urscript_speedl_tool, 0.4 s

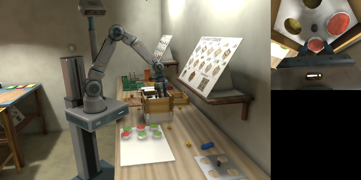R 170 453 1240, 13 98 -11, 63 0 77, 54. Base. Camera 615, -2 29 96, 100 6 0

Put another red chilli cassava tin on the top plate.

speedl(in_tool([0.001, 0.001, 0.002, 0.00, 0.00, 0.00]), a=5)
rq_move(94)
set_base([0.000, 0.000, 0.000])
